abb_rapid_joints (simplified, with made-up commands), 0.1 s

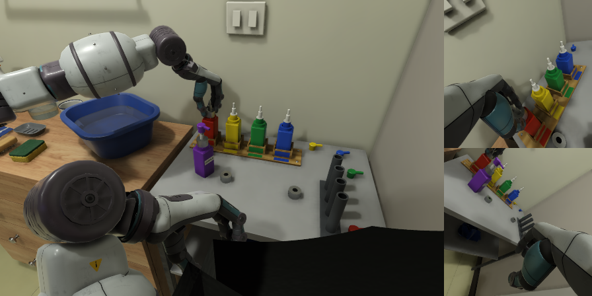R joints 16 -4 -52 138 -67 -115 19, 377 -18 911, 0 -39 -92, 95 -29 12, 50, tips 22 23 154, 30 93 155, 6 93 154. L joints 77 46 -53 93 54 -65 21, 833 241 937, 0 0 -100, -95 31 0, 20, tips 23 -37 153, 29 -82 155, 5 -72 153. Torso joints 479. Base. Camera 163 -145 1306, 74 37 -57, 44 -90 -2
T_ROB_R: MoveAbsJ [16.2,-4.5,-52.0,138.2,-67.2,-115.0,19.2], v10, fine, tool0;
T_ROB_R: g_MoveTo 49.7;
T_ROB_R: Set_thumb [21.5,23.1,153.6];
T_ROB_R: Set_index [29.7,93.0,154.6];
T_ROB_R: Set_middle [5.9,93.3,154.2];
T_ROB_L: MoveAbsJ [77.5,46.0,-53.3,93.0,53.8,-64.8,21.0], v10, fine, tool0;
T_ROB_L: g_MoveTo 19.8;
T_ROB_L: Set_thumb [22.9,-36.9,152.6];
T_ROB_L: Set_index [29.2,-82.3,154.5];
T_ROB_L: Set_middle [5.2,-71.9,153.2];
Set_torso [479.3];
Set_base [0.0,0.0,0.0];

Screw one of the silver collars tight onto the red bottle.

T_ROB_R: g_MoveTo 49.9;
T_ROB_R: Set_thumb [21.6,23.1,153.7];
T_ROB_R: Set_index [29.7,92.5,154.7];
T_ROB_R: Set_middle [5.9,93.5,154.3];
T_ROB_L: MoveAbsJ [77.7,46.1,-53.2,92.2,56.9,-63.7,15.8], v40, fine, tool0;
T_ROB_L: g_MoveTo 5.0;
T_ROB_L: Set_thumb [24.6,-72.7,138.5];
T_ROB_L: Set_index [29.1,-55.2,144.6];
T_ROB_L: Set_middle [6.7,-64.9,149.7];
Set_base [0.0,-0.1,0.0];
